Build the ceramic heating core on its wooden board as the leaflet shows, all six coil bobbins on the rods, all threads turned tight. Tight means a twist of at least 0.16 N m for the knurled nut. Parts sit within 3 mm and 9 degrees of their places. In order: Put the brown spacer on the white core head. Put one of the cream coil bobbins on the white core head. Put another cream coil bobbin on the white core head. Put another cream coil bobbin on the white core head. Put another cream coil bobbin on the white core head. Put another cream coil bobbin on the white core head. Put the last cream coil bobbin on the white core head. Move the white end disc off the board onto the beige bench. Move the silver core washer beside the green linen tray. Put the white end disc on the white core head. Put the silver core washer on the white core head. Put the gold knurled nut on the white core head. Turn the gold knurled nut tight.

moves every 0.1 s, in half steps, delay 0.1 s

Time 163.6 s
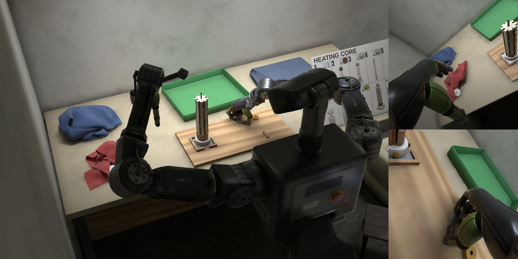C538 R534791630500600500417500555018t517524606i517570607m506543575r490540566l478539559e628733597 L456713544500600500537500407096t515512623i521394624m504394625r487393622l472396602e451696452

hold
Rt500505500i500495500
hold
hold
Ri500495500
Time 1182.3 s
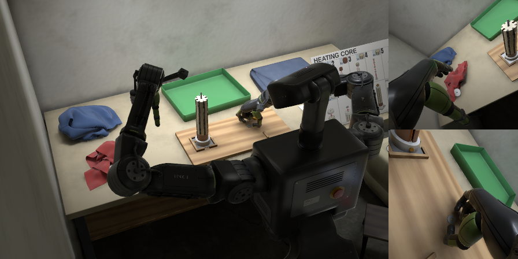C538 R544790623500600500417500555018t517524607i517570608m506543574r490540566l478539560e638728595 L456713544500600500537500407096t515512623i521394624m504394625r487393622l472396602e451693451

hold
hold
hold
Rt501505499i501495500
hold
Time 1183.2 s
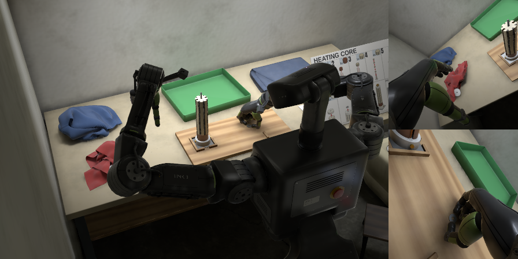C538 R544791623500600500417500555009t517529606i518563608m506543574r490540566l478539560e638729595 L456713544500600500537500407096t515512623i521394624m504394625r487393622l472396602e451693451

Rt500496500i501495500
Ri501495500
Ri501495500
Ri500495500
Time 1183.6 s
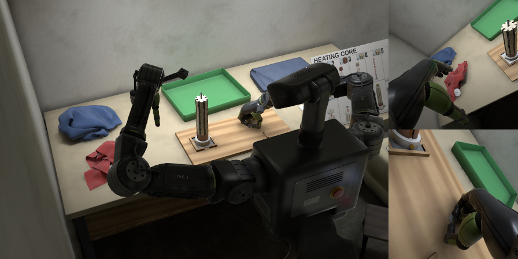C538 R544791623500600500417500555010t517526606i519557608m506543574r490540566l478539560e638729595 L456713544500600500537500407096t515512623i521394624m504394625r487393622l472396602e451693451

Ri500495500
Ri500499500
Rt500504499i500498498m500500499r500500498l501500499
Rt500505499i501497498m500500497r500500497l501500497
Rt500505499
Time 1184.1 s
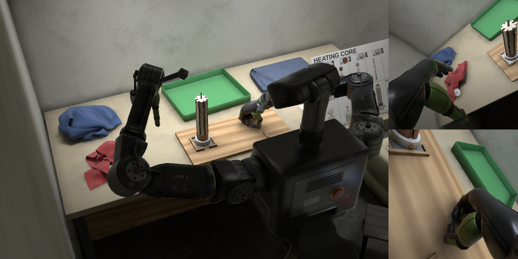C538 R544791623500600500417500555006t517528606i519553607m506543574r490540566l479539559e638729595 L456713544500600500537500407096t515512623i521394624m504394625r487393622l472396602e451693451

Rt500503501i500498501m500500501r500500501l500500501
Rt500504501
Rt500504501
Rt500505500
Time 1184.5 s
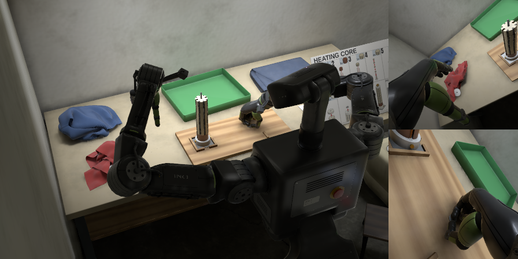C538 R544791623500600500417500555000t518532606i519551607m506543573r490540565l479539559e638729595 L456713544500600500537500407096t515512623i521394624m504394625r487393622l472396602e451693451

Rt500505500
Rt500505500
Rt500505500
Rt500505500
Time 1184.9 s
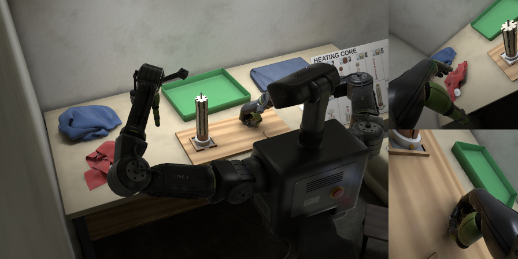C538 R544791623500600500417500555000t518538607i519551608m506543574r490540566l479539560e638729595 L456713544500600500537500407096t515512623i521394624m504394625r487393622l472396602e451693451

Rt500501499
Rt501503498i501496498m500500499r500500499l500500499
R501492498t500501498i500498498
R501478498t500495500i499507500
R503466500t499488500i498516500m500500501r500500501l500500501
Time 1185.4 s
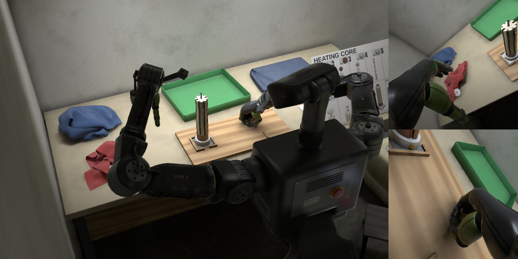C538 R544790623500600500417500555000t517539606i519551607m506543573r490540565l479539559e638728595 L456713544500600500537500407096t515512623i521394624m504394625r487393622l472396602e451693451

R503462500t499485500i498517500e501476498 Le502500501
R503464500t500489500i499513500
R501464498t500494500i499506500
R503472500
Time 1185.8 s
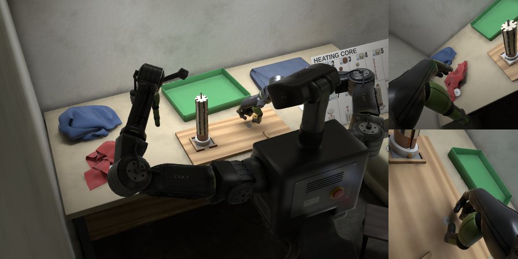C538 R544784623500600500417500555015t517526606i517568607m506543574r490540566l478539560e638724595 L456713543500600500537500407096t515512623i521394624m504394625r487393622l472396602e451693451

hold
hold
R501498498
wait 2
R502516497
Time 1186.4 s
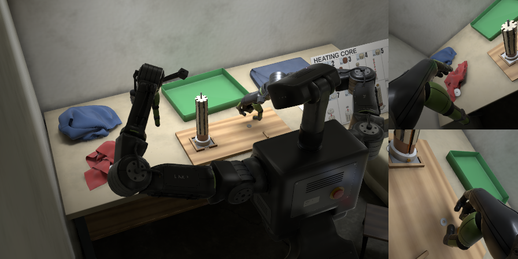C538 R544780623500600500417500555018t517524606i517570608m506543574r490540566l478539560e639723595 L456713544500600500537500407096t515512623i521394624m504394625r487393622l472396602e451693451

R502532497
R502540497
R501538498
R501530498
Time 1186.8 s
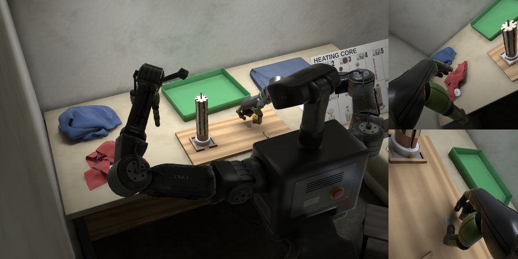C538 R544787622500600500417500555018t517524606i517570608m506543574r490540566l478539560e638727595 L456713544500600500537500407096t515512623i521394624m504394625r487393622l472396602e451693451

R503518500
R503508500
hold
hold
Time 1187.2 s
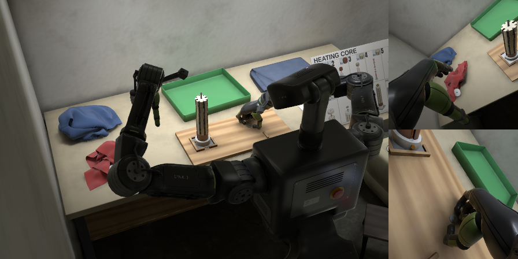C538 R544791622500600500417500555018t517524606i517570608m506543574r490540566l478539560e638729595 L456713544500600500537500407096t515512623i521394624m504394625r487393622l472396602e451693451

hold
hold
Rt501505500i501495500
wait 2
Rt500502500i500495500
Ri500495500
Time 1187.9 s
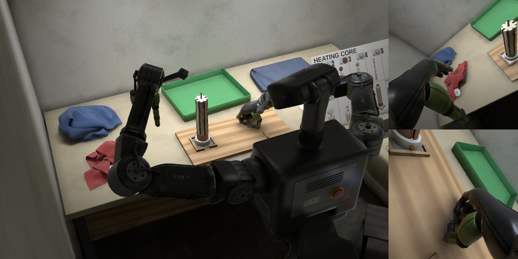C538 R544791622500600500417500555011t518528607i518565608m506543574r490540566l478539560e638729595 L456713544500600500537500407096t515512623i521394624m504394625r487393622l472396602e451693451

Rt499497500i500495500
Ri500495500
Ri501495500
Rt500498500i501495500
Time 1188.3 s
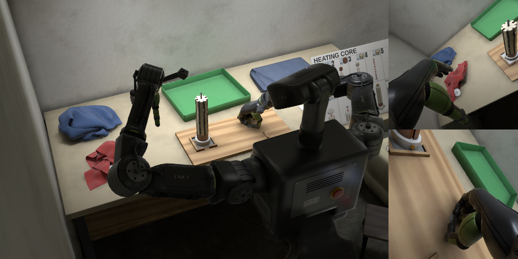C538 R544791622500600500417500555010t517526607i518559608m507543574r490540566l478539560e638729595 L456713544500600500537500407096t515512623i521394624m504394625r487393622l472396602e451693451

Ri501495500
Ri500495500
Rt500501500i500499500
Rt500504499i500498498m500500499r500500499l501500499
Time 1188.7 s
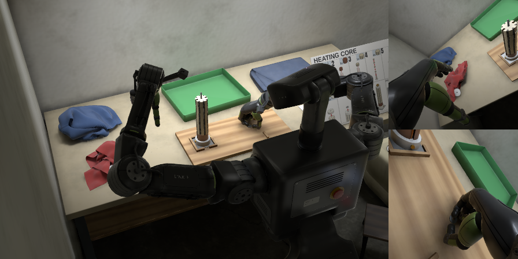C538 R544791622500600500417500555008t517525607i519554608m507543574r490540566l478539560e638729595 L456713544500600500537500407096t515512623i521394624m504394625r487393622l472396602e451693451

Rt500505500i500498500m500500501r499500500l501500500
Rt500505500
Rt500505501
Rt500505500
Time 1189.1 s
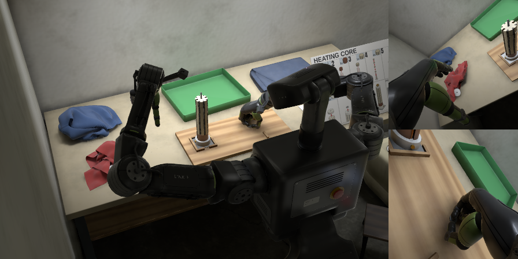C538 R544791622500600500417500555002t517531606i519552608m507543574r490540566l479539560e638729595 L456713544500600500537500407096t515512623i521394624m504394625r487393622l472396602e451693451

Rt500505500
Rt500505499
Rt500505500
Rt500505500
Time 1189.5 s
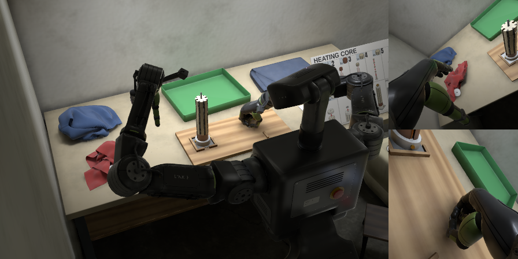C538 R544791622500600500417500555000t517537606i519552608m507543575r490540566l479539560e638729595 L456713544500600500537500407096t515512623i521394624m504394625r487393622l472396602e451693451

Rt500504500
Rt500505500
R503492500t500502500i500501500
R503480500t500495500i499508500
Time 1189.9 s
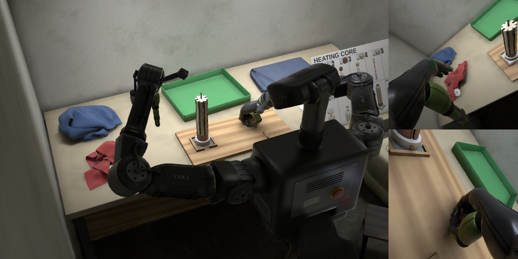C538 R544791622500600500417500555000t517540607i519552608m507543575r490540566l479539560e638729595 L456713543500600500537500407096t515512623i521394624m504394625r487393622l472396602e451693451

R501468498t500488499i498515499
R502462497t500484499i498516499e500476500 Le501500498
R504462498t500489499
R503464500t500493501
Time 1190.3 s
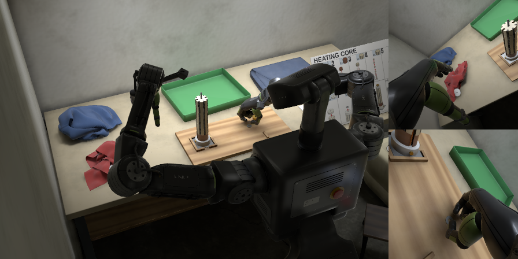C538 R544786622500600500417500555009t517531606i517565608m507543575r490540566l479539560e638726595 L456713544500600500537500407096t515512623i521394624m504394625r487393622l472396602e451693451

R503474500t500497500
R503488500
hold
hold
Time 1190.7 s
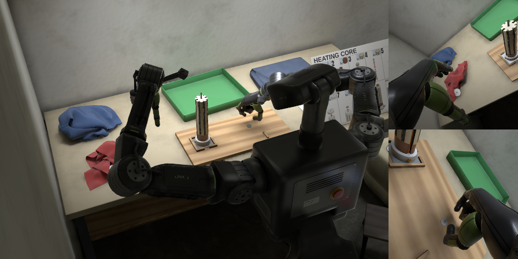C538 R544781623500600500417500555018t517524606i517570608m507543575r490540566l479539560e639723595 L456713543500600500537500407096t515512623i521394624m504394625r487393622l472396602e451693451

R501514498
R501532498
R503540500
R502538501
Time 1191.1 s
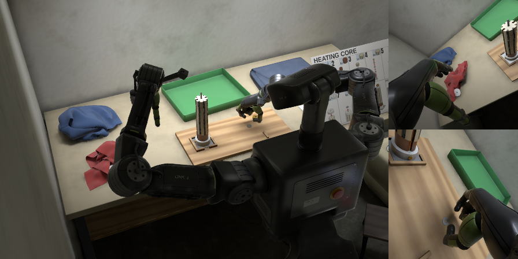C538 R544785622500600500417500555018t517524606i517570608m507543575r490540566l479539560e638726595 L456713543500600500537500407096t515512623i521394624m504394625r487393622l472396602e451693451

R502530501
R503518500
R502508497
hold
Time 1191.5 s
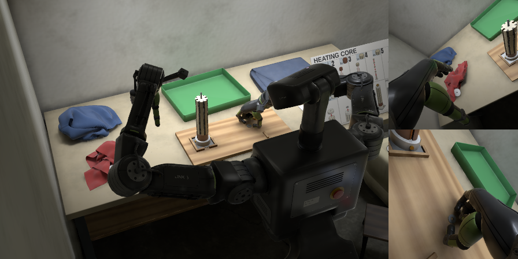C538 R544791623500600500417500555018t517524606i517570608m507543575r490540566l479539560e638729595 L456713544500600500537500407096t515512623i521394624m504394625r487393622l472396602e451693451

hold
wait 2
Rt501505500i501495500
hold
Rt500504500
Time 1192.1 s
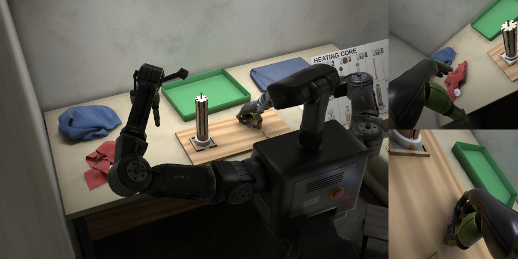C538 R544791622500600500417500555013t518527606i518567608m507543575r490540566l479539560e638729595 L456713544500600500537500407096t515512623i521394624m504394625r487393622l472396602e451693451

Rt500502500i500495500
Ri500495500
Rt500502500i500495500
R503498500t500503500i501495500
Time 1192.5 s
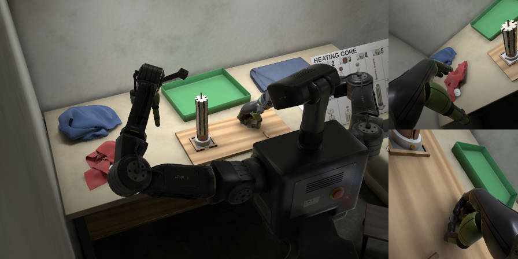C538 R544791622500600500417500555008t518529606i518561608m507543575r490540566l479539560e638729595 L456713544500600500537500407096t515512623i521394624m504394625r487393622l472396602e451693451

Rt500504500i501495500
Rt500504500i501495500
Rt500504500i500495500
Rt500503500i500495500
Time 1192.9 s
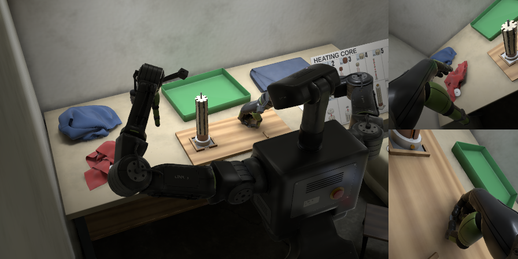C538 R544791623500600500417500555001t518534606i519556608m507543575r490540566l479539560e638729595 L456713544500600500537500407096t515512623i521394624m504394625r487393622l472396602e451693451

Rt500503500i500495500
Rt500503500
Rt500501499i500498499m500501499r500500499l500500499
Rt500503498i501496498m500500497r501500497l500500497
Rt500503498
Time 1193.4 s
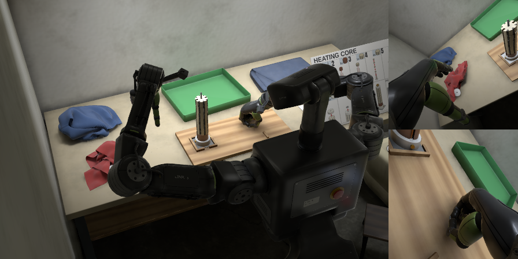C538 R544791623500600500417500555000t518537606i519551608m507543574r490540566l479540559e638729595 L456713543500600500537500407096t515512623i521394624m504394625r487393622l472396602e451693451

Ri501496498m500500497r500500497
Rt500502500i500499500m500500497r500500497l501500498
Rm500500497l500500498
R503496500
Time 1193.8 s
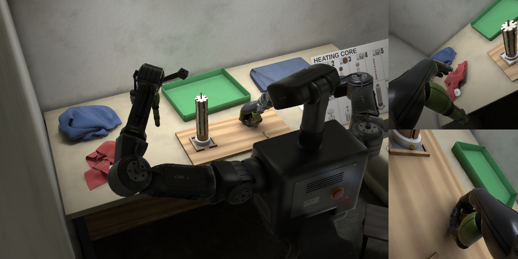C538 R544791623500600500417500555000t517538606i520549607m507543570r490540562l479540556e638729595 L456713544500600500537500407096t515512623i521394624m504394625r487393622l472396602e451693451

R503484500t500498500i499504500m499500500r500501500
R501472498t500493499i498513500m500500502r500501503l500500502
R501464498t500489500i498516500m500499504e497478500
R503464500t500488501i498516500r500500504e497476500
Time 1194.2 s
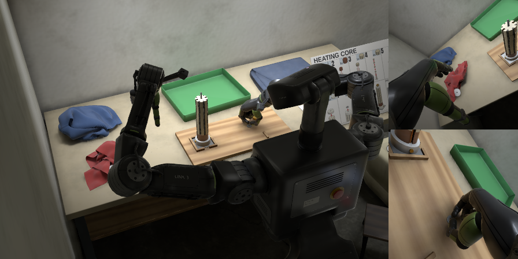C538 R544787623500600500417500555005t517532605i518560608m507543571r490540563l478540557e638726595 L456713543500600500537500407096t515512623i521394624m504394625r487393622l472396602e451693451

R503464500t500491502m500500502l500500502
R503470500t499495501m500501502
R503480500t500498500
Rl501500501
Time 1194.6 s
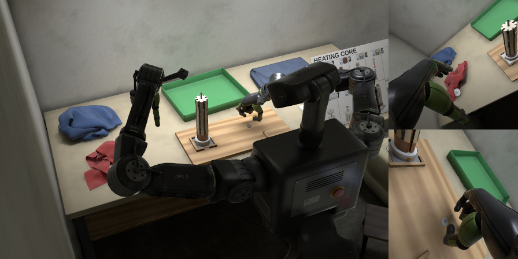C538 R544781623500600500417500555018t517524607i517570608m507543574r490540566l478539558e639723595 L456713544500600500537500407096t515512623i521394624m504394625r487393622l472396602e451693451

hold
R501498498
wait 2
R501514498
R501532498
R503540500
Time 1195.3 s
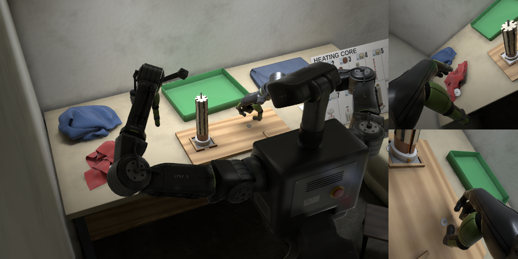C538 R544782623500600500417500555018t517523606i517570608m507543574r490540566l479539559e638724595 L456713543500600500537500407096t515512623i521394624m504394625r487393622l472396602e451693451

R503538500
R503528500
R503518500
R501508498
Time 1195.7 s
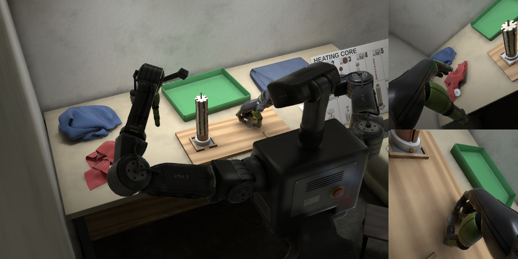C538 R544790623500600500417500555018t517523606i517570608m507543574r490540566l479539559e638728595 L456713544500600500537500407096t515512623i521394624m504394625r487393622l472396602e451693451

R501502498
hold
hold
Rt500505500i500495500
hold
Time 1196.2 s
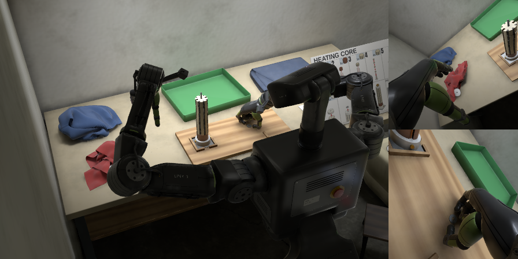C538 R544791623500600500417500555017t517524607i517569608m507543574r490540566l479539559e638729595 L456713544500600500537500407096t515512623i521394624m504394625r487393622l472396602e451693451

hold
Ri500495500
Rt500502500i500495500
Rt500497500i501495500
